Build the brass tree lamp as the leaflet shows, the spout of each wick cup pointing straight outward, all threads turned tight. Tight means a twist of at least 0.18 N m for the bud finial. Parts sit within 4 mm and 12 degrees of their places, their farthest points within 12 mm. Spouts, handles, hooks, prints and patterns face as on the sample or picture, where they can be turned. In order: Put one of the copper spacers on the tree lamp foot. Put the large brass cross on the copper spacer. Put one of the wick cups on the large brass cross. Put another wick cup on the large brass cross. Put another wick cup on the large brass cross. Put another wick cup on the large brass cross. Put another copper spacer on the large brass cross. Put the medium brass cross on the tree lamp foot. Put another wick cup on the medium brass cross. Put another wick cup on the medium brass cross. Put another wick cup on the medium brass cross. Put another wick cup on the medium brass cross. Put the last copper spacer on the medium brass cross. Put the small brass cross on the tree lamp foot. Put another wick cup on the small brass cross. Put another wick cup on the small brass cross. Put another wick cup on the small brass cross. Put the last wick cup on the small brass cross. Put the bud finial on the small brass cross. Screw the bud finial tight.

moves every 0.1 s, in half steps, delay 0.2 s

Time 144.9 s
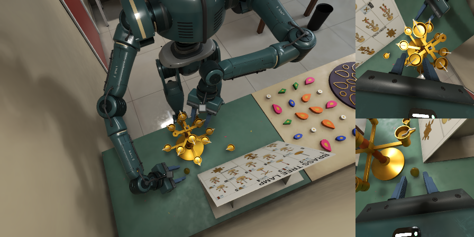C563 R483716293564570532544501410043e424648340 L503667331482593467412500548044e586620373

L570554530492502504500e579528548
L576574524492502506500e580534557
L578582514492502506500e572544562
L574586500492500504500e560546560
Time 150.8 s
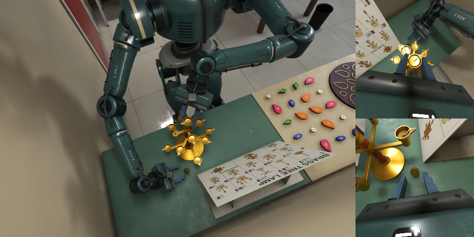C563 R483716293564570532544501410043e424648340 L487658324474584453412500548032e573616369

L479520499
L487514500
L496510499
L498508499
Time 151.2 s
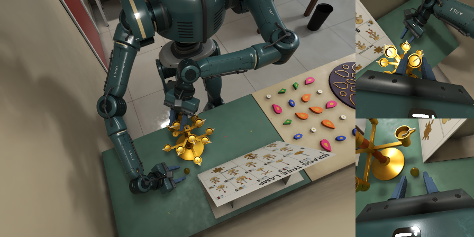C563 R483716293564570532544501410043e424648340 L480663324474584452412500548032e568618368

hold
L500502500
hold
hold
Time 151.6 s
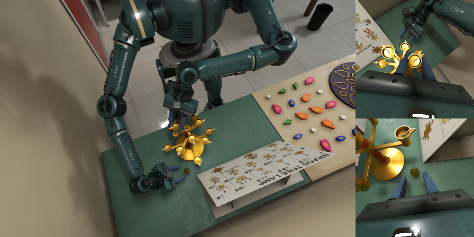C563 R483716293564570532544501410043e424648340 L480665324473584452412500548032e568619368

R511514506 L496502492
R523528512 L492504485
R528534516 L491508484
R525530513 L494510487
R520524509 L497514495
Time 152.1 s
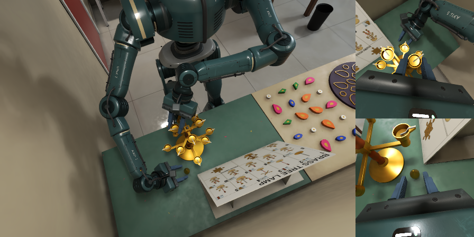C563 R486720295564570532544501410043e426650341 L478666321474584453412500548032e566619368

R515516507500500500460 L501514498
R507508504500500500460 L500516500
R504504501500500500460 L500514500
R500500500500500500467 L499512502
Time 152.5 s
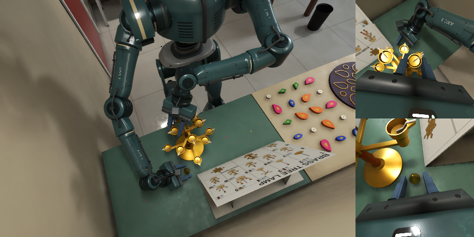C563 R490724297564570532544501410033e429652341 L478669321473584452412500548032e565621368

R500500500 L500508500
L500506500
hold
hold
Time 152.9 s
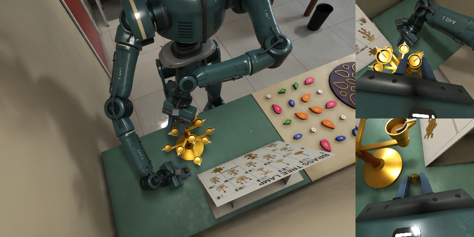C563 R490724297564570532544501410027e429652341 L478670321473584452412500548032e565622368

hold
R485484493 L500502500500500500512
R470464483
R452438473 L500500500
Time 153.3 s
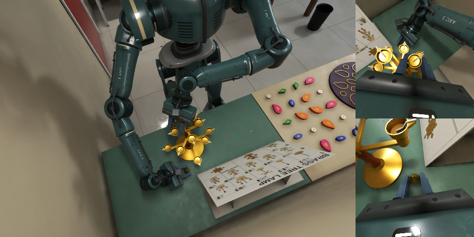C563 R489723297564570532544501410027e428651341 L478671321474584452412500548038e565622368

R446422473 L502496501
R455406483500498500500 L506480508
R474396495501494498500 L515464518503498499506
R493390508501492498500 L540454526503494497500
